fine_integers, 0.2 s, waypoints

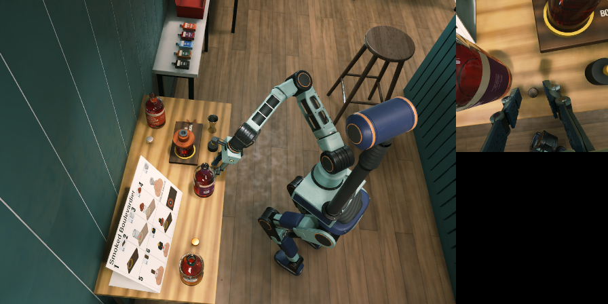R 414 340 897, 28 25 -93, 68 -73 1, 44. Base. Camera -99 1011 2330, 31 -45 -84, -75 -65 7
41412,33950,89718,-27562,-10876,-5330,4406,0,0,0

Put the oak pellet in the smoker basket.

41481,33910,89492,-27555,-10869,-5354,4407,-7,1,0
